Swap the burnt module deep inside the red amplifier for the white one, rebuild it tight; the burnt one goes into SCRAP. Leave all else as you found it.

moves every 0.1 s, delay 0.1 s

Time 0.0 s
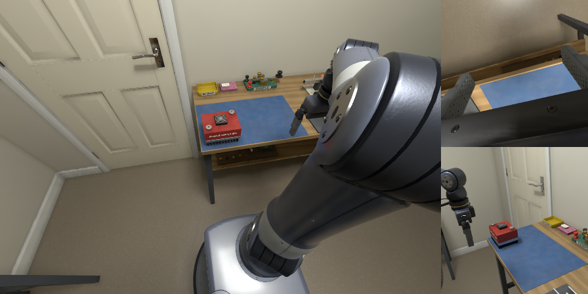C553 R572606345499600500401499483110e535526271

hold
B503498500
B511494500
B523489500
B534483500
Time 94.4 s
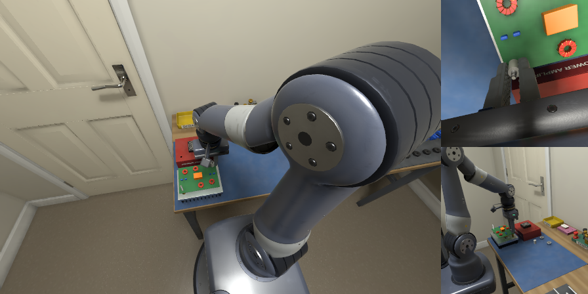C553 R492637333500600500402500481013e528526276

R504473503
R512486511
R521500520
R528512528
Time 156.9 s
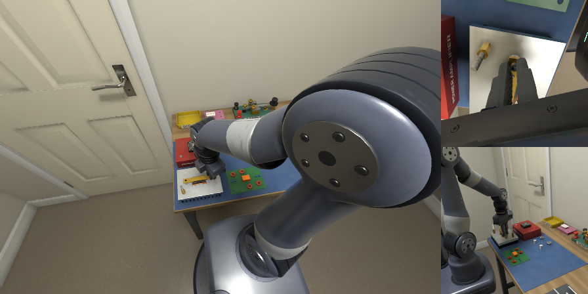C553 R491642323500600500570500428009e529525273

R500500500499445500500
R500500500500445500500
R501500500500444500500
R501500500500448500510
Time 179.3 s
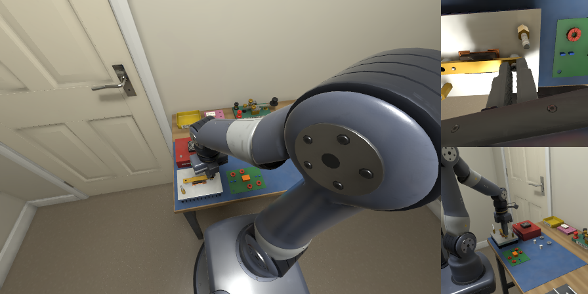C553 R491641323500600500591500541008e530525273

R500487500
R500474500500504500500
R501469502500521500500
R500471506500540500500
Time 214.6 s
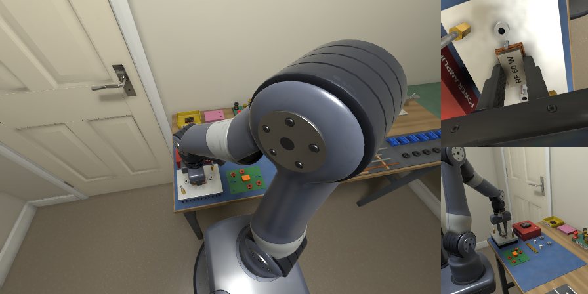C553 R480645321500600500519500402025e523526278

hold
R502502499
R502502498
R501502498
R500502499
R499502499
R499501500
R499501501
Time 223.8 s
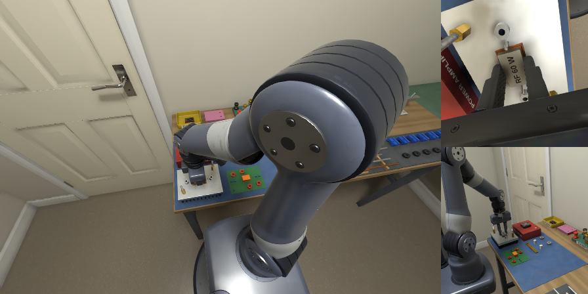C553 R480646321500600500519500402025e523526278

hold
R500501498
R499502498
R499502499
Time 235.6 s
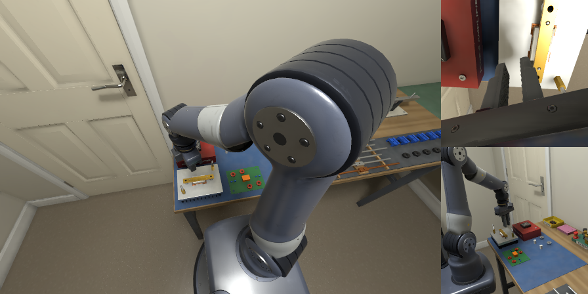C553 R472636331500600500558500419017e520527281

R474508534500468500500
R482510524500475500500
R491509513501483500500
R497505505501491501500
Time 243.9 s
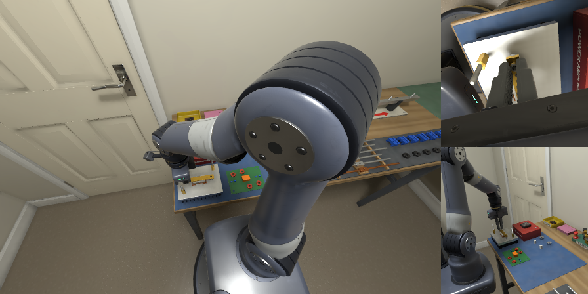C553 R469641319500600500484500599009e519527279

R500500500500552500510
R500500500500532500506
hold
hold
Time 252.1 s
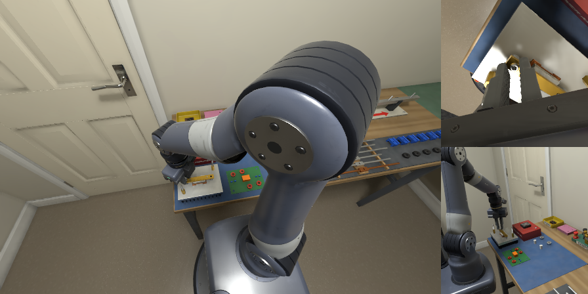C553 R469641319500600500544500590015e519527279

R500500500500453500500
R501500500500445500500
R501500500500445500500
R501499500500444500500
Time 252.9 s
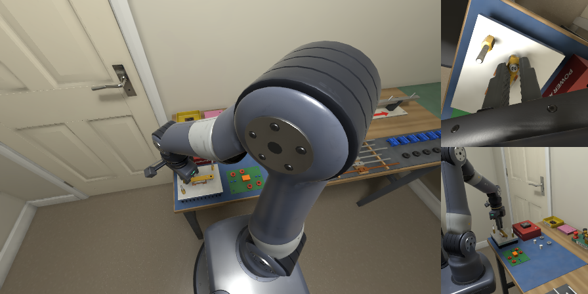C553 R468642319500600500414500551015e519527279

R501499500500444499500
R501499500500445500500
R501499500499444500500
R501500500500444500500
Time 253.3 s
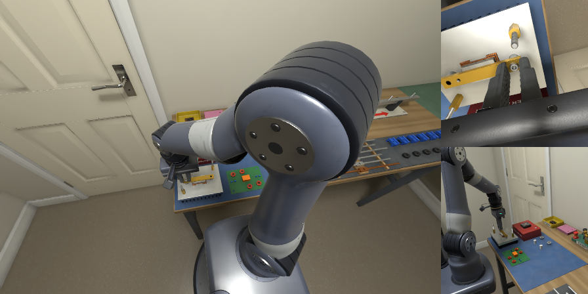C553 R469641319500600500402500481015e519527279

R500500500500445500500
R500500499500445499500
R501500499500444499500
R501499500500444500500
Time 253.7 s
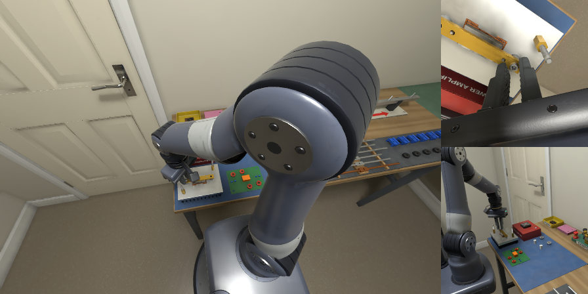C553 R468642319500600500457500410015e519527279

R501499501500444500500
R501500500500444500500
R501500500500445500500
R501499500500444499500
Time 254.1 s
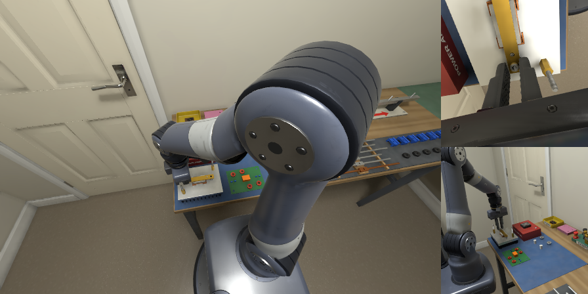C553 R469642319500600500538500408015e519527279

R500499500500444499500
R500500500500445500500
R501500500500445500500
R501500500500444500500
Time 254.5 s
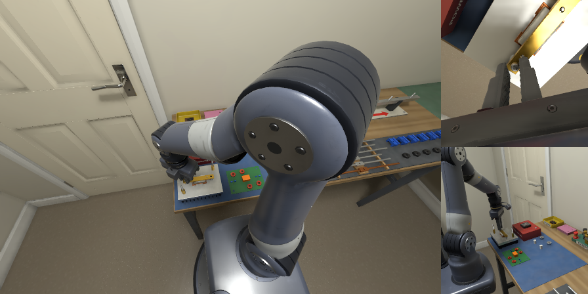C553 R468642319500600500594500466015e519527279

R501499500500444500500
R501499500500445499500
R501500500500448499500
R501500500499467500500
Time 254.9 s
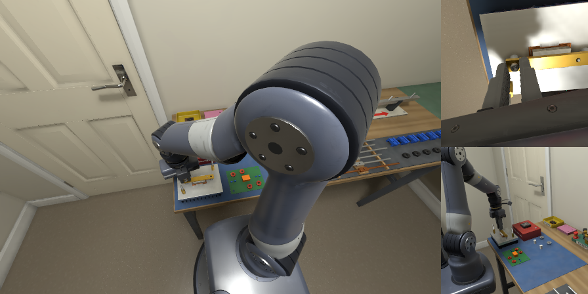C553 R468641319500600500589500546015e519527279

R501500500500488500500
R501499500500498500500
R500499500500500500485
hold
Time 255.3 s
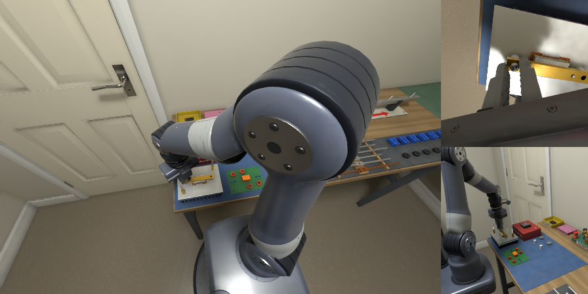C553 R469641319500600500578500563015e519527279

R501500500
hold
hold
hold
R501500500500523501500
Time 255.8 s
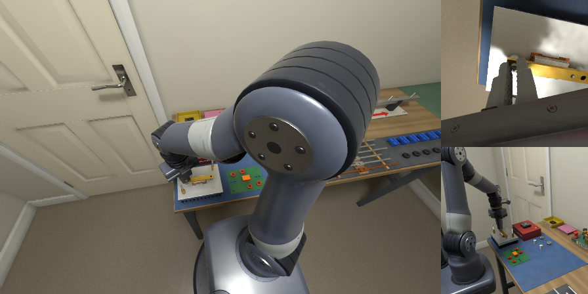C553 R469641319500600500578500562008e519527279

R501500500500546501500
R501500500500555500500
R501500500500555500500
R501500500500556500500
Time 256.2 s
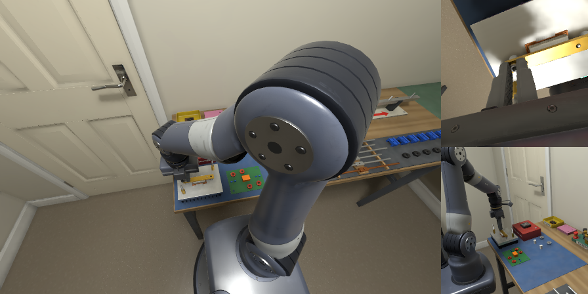C553 R469641319500600500600500503008e519527279

R501500500500556500500
R500500500500555500500
R500500500500555500500
R500500500501555501500
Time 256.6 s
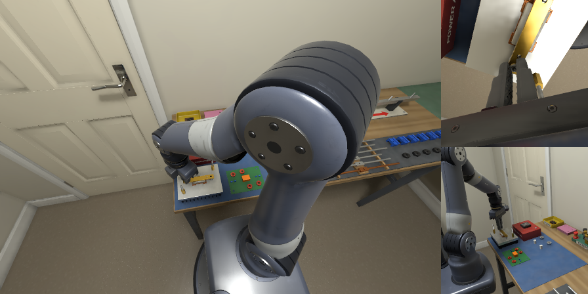C553 R469642319500600500569500428008e519527279

R500500500501556501500
R500500500500556501500
R500500499500556500500
R500500499500556500500
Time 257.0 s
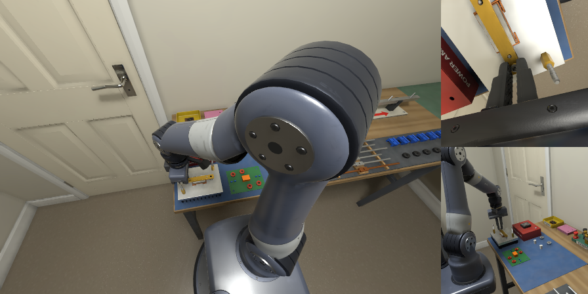C553 R469642319500600500493500400008e519527279

R500500499500556501500
R500500500501555501500
R500500500500555501500
R500500500500555501500
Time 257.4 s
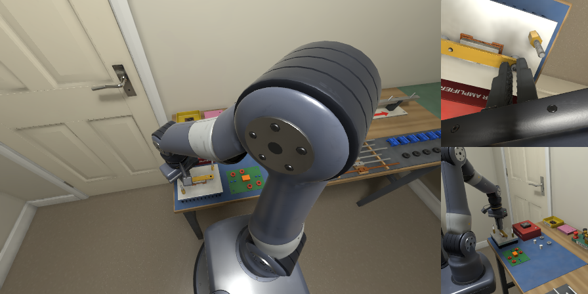C553 R469642318500600500421500438008e519527279

R500500500500556500500
R500500500500556500500
R500500500501555500500
R500500500501555500500
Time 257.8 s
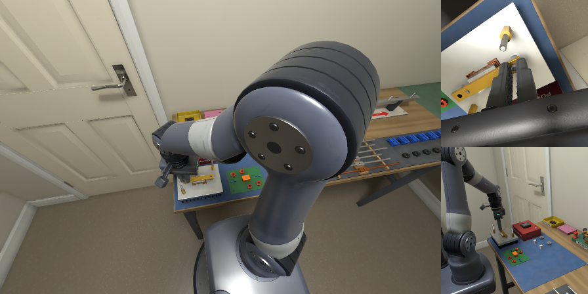C553 R469642318500600500401500517008e519527279

R500500501500555501500
R500500501500556501500
R500500501501557501500
R500500501501556500500
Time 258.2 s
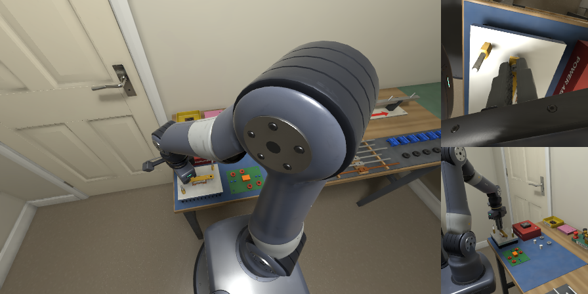C553 R468642319500600500446500584008e519527279

R500500501500555500500
R500500501500556501500
R500500500501552501510
R500500500501532500507
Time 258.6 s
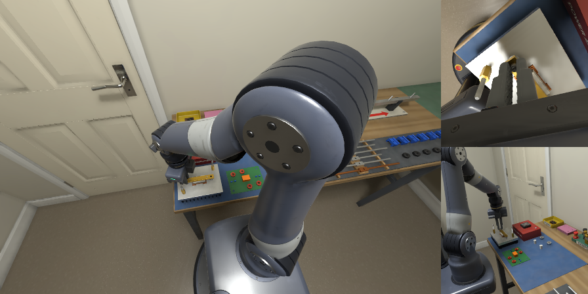C553 R468642319500600500526500597008e519527279

R500500500500511500500
hold
hold
hold
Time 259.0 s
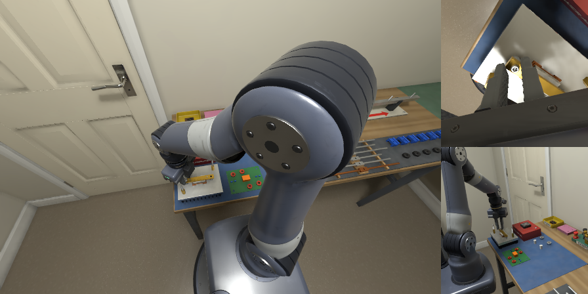C553 R468642319500600500544500590018e519527279

hold
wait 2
R501499500500477500500
R502500500500454500500
R501500500500445500500
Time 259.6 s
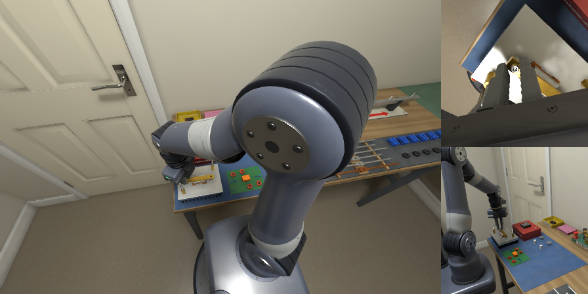C553 R468642319500600500531500595015e519527279

R501500500500445500500
R501499500500444500500
R501499499500444500500
R501500499500444500500
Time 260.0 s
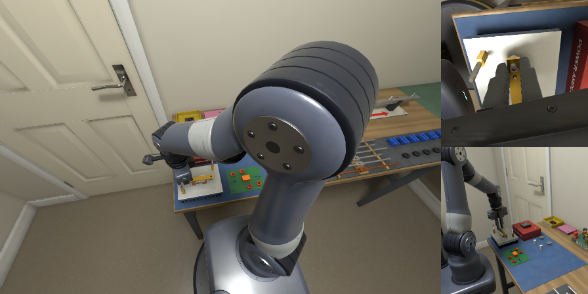C553 R468642319500600500461500592015e519527279

R501500500500445499500
R501499500500445499500
R501499500499445500500
R501500500499444500500
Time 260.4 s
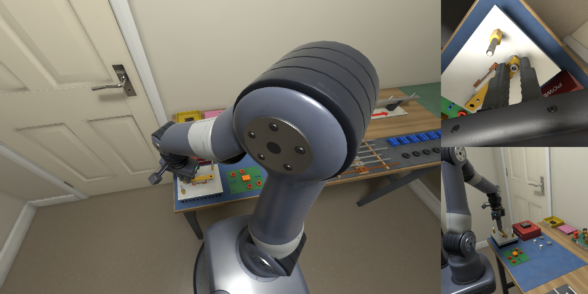C553 R468642319500600500405500533015e519527279

R501500500500444500500
R500500500500444500500
R501499500500444500500
R501499500500444500500
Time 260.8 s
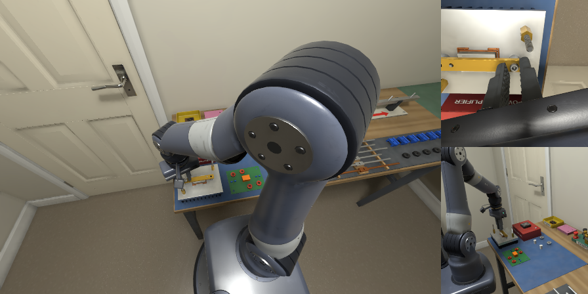C553 R468642319500600500418500443015e519527279

R501500500500445500500
R500500500500444499500
R501500500500444499500
R501499500500444500500
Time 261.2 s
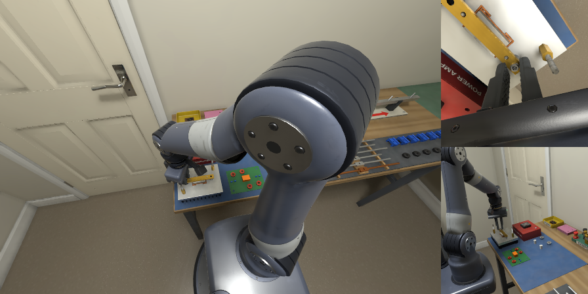C553 R469642319500600500476500403015e519527279

R501499500500444500500
R501500500500445500500
R501500500500444500500
R501500500500444500500
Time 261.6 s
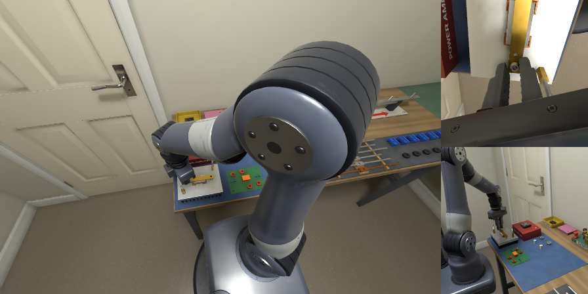C553 R468642319500600500565500424015e519527279

R500499500500444500500
R500499500500445500500
R501500500500444499500
R501500500500444499500
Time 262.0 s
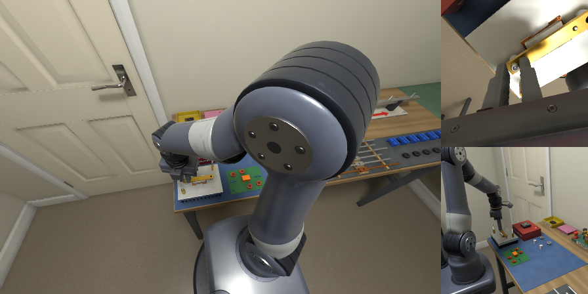C553 R468642319500600500600500497015e519527279

R501500500500448500500
R501499500500468500500
R501499500500489500500
hold
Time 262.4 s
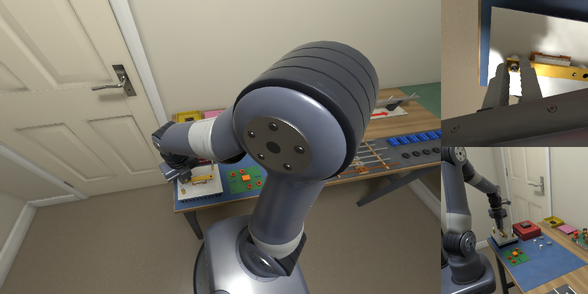C553 R469642319500600500579500561015e519527279

R501500500500500500484
hold
hold
hold
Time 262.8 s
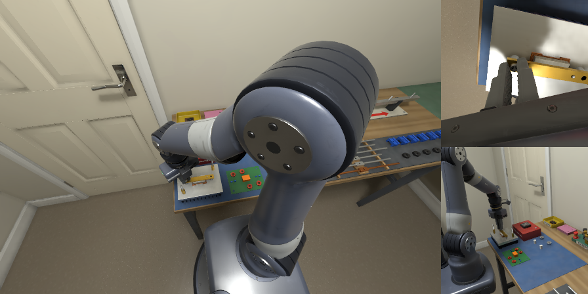C553 R469642319500600500578500563009e519527279

hold
hold
R501500500500523501500
R501500500500546501500
R501500500500555500500
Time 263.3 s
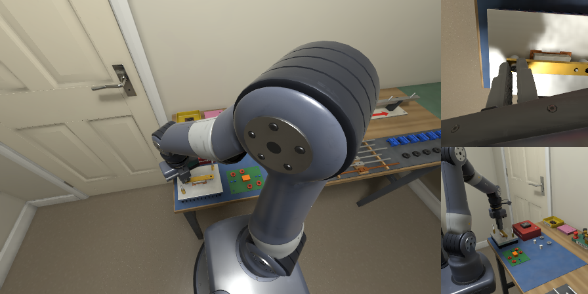C553 R469642319500600500590500543009e519527279

R501500500500556500500
R501500500500556500500
R501500500500556500500
R501500500500556501500
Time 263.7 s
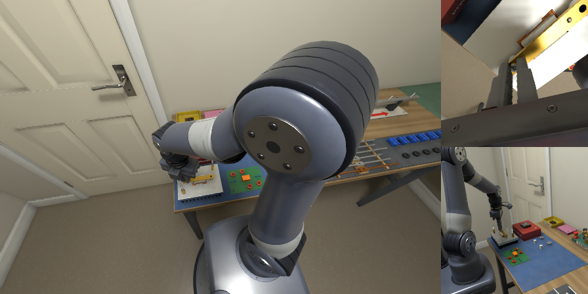C553 R469642319500600500596500472009e519527279

R500500500500556501500
R500500500500555500500
R500500500501555500500
R500500500501556500500
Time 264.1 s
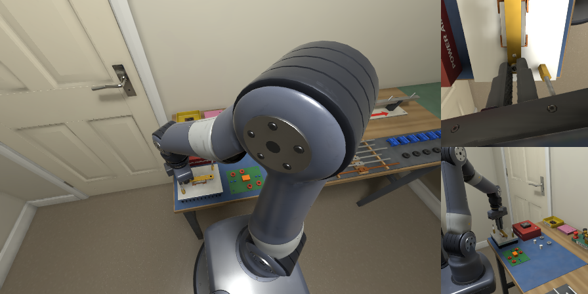C553 R469642319500600500535500406009e519527279

R500500500500556501500
R500500500500556501500
R500500500500556501500
R500500500500556501500
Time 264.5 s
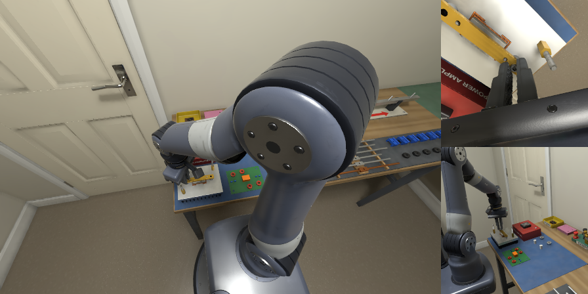C553 R469642319500600500454500411009e519527279

R500500500500556501500
R500500500500557500500
R500500500500556500500
R500500500501556501500
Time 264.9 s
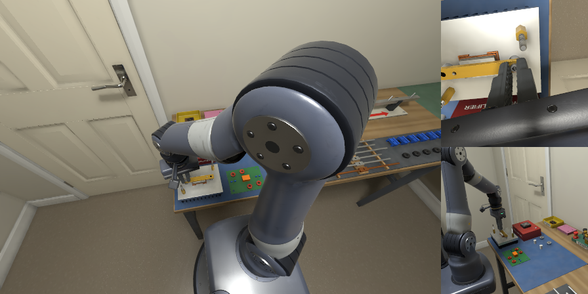C553 R469642319500600500403500475009e519527279

R500500500501556501500
R500500500500556501500
R500500500500556501500
R500500500500556501500
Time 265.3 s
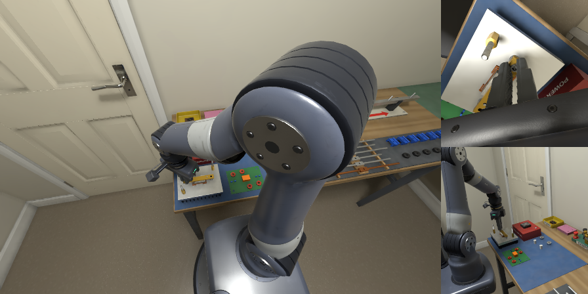C553 R469642319501600500416501555009e519527279

R500500500501556501500
R500500501501556501500
R500500501500556501500
R500500500500556501500
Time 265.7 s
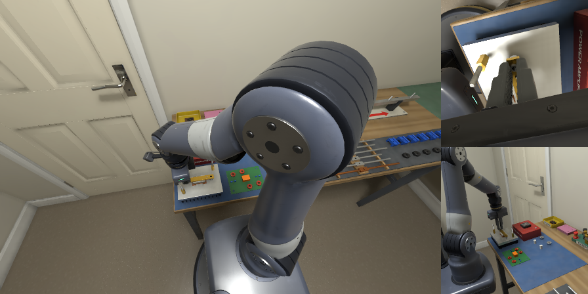C553 R468642319500600500485500599009e519527279

R501500500501551500510
R501500500501533500506
hold
hold
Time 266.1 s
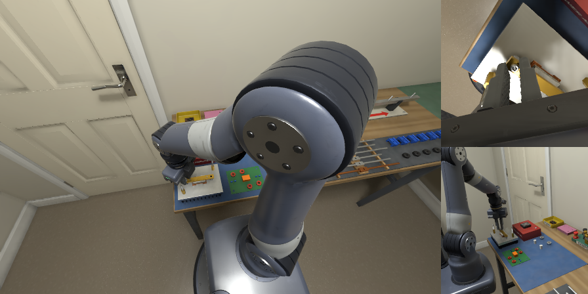C553 R468642319500600500542500591015e519527279

hold
hold
R500499500500478500500
R500499500499456500500
R501499500499447500500
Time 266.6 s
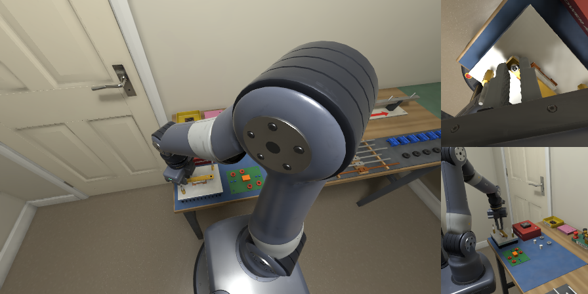C553 R468642319500600500523500597015e519527279

R501500500500447500500
R501500500500446500500
R501499500500446500500
R501499500500447500500
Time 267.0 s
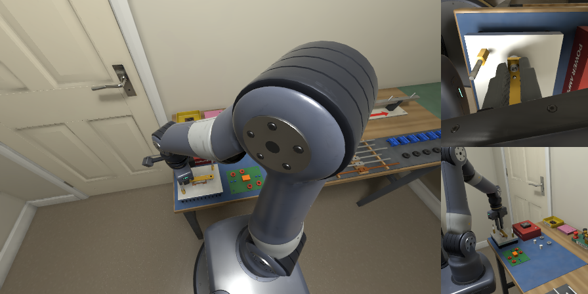C553 R468642319500600500446500584015e519527279

R501499500500447500500
R501500500500447500500
R501500500500447500500
R501500500500447499500
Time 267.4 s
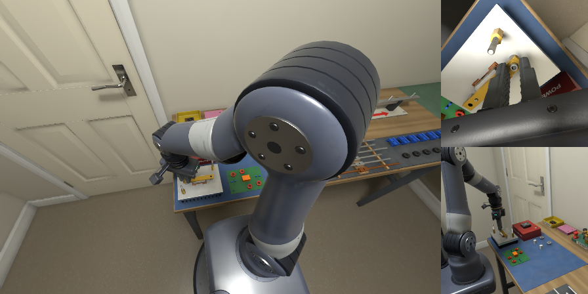C553 R469642319500600500402500520015e519527279

R501499500500450499500
R500499500500468500500
hold
R501500500
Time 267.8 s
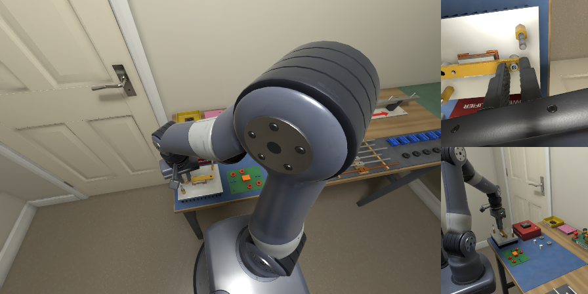C553 R468642319500600500407500464015e519527279

R501500500500500500485
hold
hold
hold
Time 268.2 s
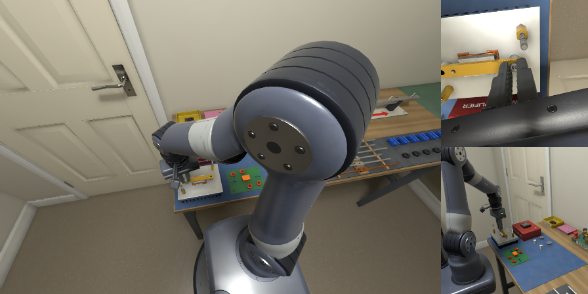C553 R469642319500600500407500463009e519527279

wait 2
R501500500500520500500
R501500500500539500500
R501500500500546500500
R501500500500546501500
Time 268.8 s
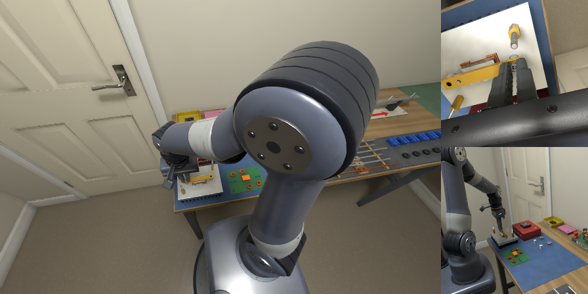C553 R469642319500600500400500491008e519527279

R501500500500546501500
R500500500500546500500
R501500500500546500500
R501500500500547500500
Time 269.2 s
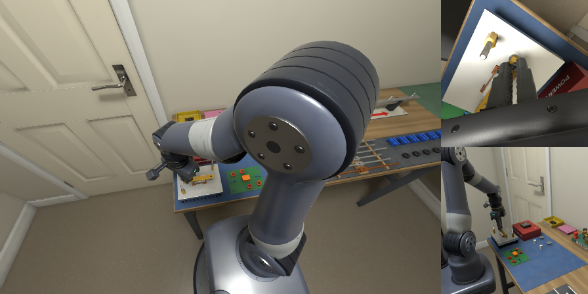C553 R469642319500600500418500557008e519527279

R500500500500547500500
R500500500501547500500
R500500500501546501500
R500500500500543501510
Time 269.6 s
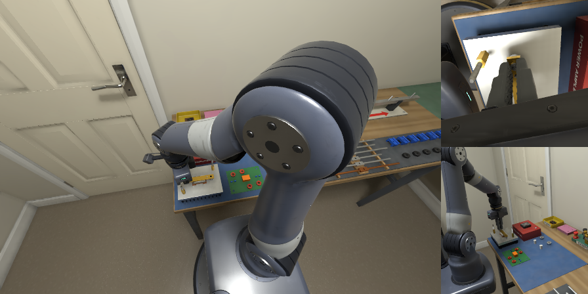C553 R469642319501600500474500597008e519527279

R500500500500527501506
hold
R501499499500501500500
hold
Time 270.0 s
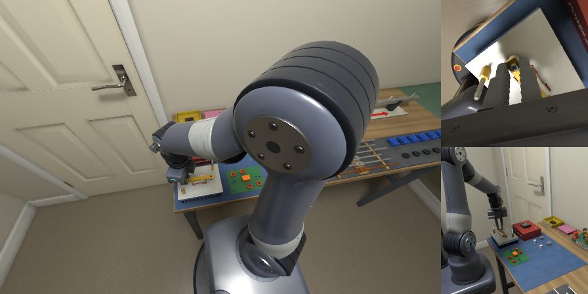C553 R469642319500600500515500599015e519527279

hold
hold
R501500500500478500500
R501500501500456500500
R501499501500448500500
